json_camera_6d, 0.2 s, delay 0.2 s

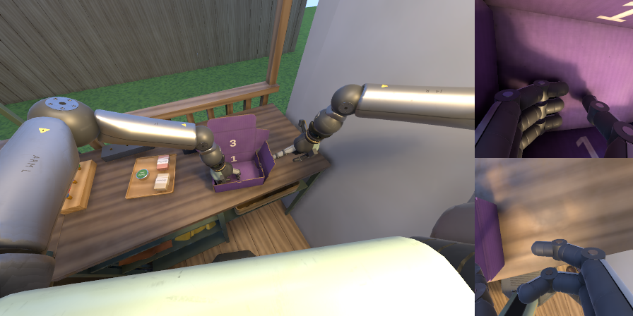R 244 -11 679, -11 42 90, 98 -12 17, 58, tips 0 -97 132, 23 -14 131, 0 -21 98, -23 -7 135. L -42 101 734, 20 49 85, 96 -29 -6, 24, tips 0 46 147, 23 7 134, 0 4 138, -23 5 137. Base. Head -7 53. Camera 657, 0 -60 -80
{"right": {"position": [0.244, -0.011, 0.679], "rotation": [-0.182, -0.900, 0.395, 0.977, -0.122, 0.172], "gripper": 0.058, "thumb": [0.000, -0.097, 0.132], "index": [0.023, -0.014, 0.131], "middle": [0.000, -0.021, 0.098], "ring": [-0.023, -0.007, 0.135]}, "left": {"position": [-0.042, 0.101, 0.734], "rotation": [-0.215, -0.821, 0.530, 0.955, -0.289, -0.062], "gripper": 0.024, "thumb": [0.000, 0.046, 0.147], "index": [0.023, 0.007, 0.134], "middle": [0.000, 0.004, 0.138], "ring": [-0.023, 0.005, 0.137]}, "base": [0.000, 0.000, 0.000], "head": [-0.125, 0.925]}

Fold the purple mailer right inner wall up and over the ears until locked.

{"right": {"position": [0.189, 0.002, 0.691], "rotation": [-0.176, -0.911, 0.373, 0.940, -0.043, 0.338], "gripper": 0.067, "thumb": [0.000, -0.107, 0.122], "index": [0.023, -0.014, 0.131], "middle": [0.000, -0.021, 0.098], "ring": [-0.023, -0.007, 0.135]}, "left": {"position": [-0.045, 0.109, 0.744], "rotation": [-0.219, -0.820, 0.528, 0.963, -0.270, -0.019], "gripper": 0.028, "thumb": [0.000, 0.053, 0.138], "index": [0.023, 0.006, 0.135], "middle": [0.000, 0.007, 0.133], "ring": [-0.023, 0.010, 0.132]}, "base": [0.000, 0.000, 0.000], "head": [-0.127, 0.927]}
